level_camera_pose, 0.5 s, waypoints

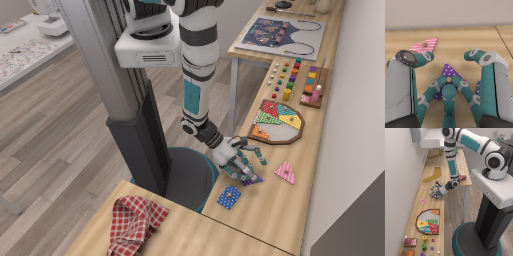R 135 689 423, 67 63 -39, -74 63 -25, 46, tips 0 -59 146, 57 -18 147, 8 10 148, 13 -17 93, -12 -4 147. Base. Camera 714, -6 73 68, 100 8 0
R534672356567563461426563475046t500500500i500500500m500500500r500500500l500500500 B500500500

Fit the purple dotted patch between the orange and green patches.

R534669356567563461426563475031i499500500m494495495l505504497
